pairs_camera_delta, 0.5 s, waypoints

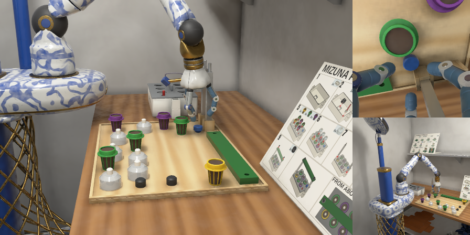R 69 -14 1199, 11 92 39, 48 -39 78, 52, tips 0 -34 146, 29 17 147, -30 17 146. Base. Camera 394, 0 -96 -28

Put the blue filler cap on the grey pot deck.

position x=+0 y=+21 z=+8 rotation rx=+0.0 ry=+1.3 rz=+0.5 grip=-1 thumb thumb_x=+0 thumb_y=+1 thumb_z=+0 index index_x=+0 index_y=+0 index_z=-1 middle middle_x=+0 middle_y=+0 middle_z=+0 | base forward=+0 left=+0 turn_left=+0.0
